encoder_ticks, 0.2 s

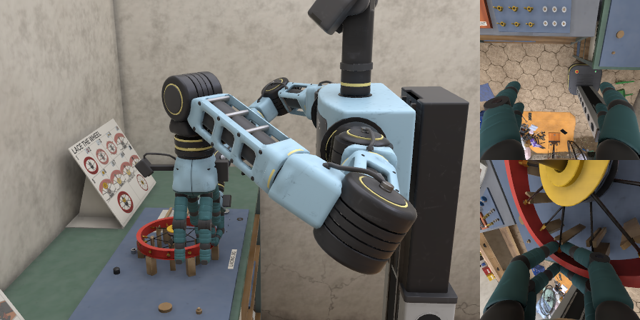R joints 89 65 -119 117 -72 35 -44, 395 -136 87, 5 61 -79, -22 -77 -60, 1, tips 19 -9 131, 19 8 131, -19 7 130, -19 -6 130. L joints 97 88 -69 127 -72 111 -47, 331 340 334, 0 0 -100, 0 -100 0, 112, tips 19 66 131, 19 -66 131, -19 -66 131, -19 66 131. Torso joints 753. Base. Camera 201 1058 683, 8 -95 -30, -100 -8 -2
3058,2791,693,3376,1225,2442,1550,1,19,-9,131,19,8,131,-19,7,130,-19,-6,130,3149,3049,1259,3495,1224,3316,1508,112,19,66,131,19,-66,131,-19,-66,131,-19,66,131,753,0,0,2048

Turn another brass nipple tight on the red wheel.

3058,2791,693,3376,1225,2442,1550,2,19,-10,131,19,8,130,-19,7,130,-19,-7,130,3149,3049,1259,3495,1224,3316,1508,112,19,66,131,19,-66,131,-19,-66,131,-19,66,131,753,0,0,2048
